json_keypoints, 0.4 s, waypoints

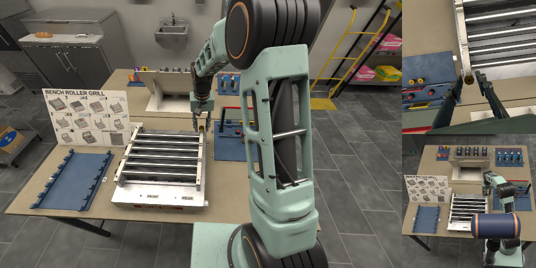R 513 163 155, -1 0 -100, -14 99 0, 38. Base. Head 3 50. Camera -3 139 715, 64 3 -76, 5 -100 0
{"arm": {"points": [513.5, 162.7, 275.3, 516.8, 133.9, 155.3, 508.9, 191.4, 155.3]}, "base": [0.0, 0.0, 0.000], "head": [0.052, 0.869]}

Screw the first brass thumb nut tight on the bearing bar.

{"arm": {"points": [513.5, 163.2, 275.2, 539.2, 150.7, 155.1, 487.2, 176.5, 155.3]}, "base": [-0.1, 0.1, 0.000]}
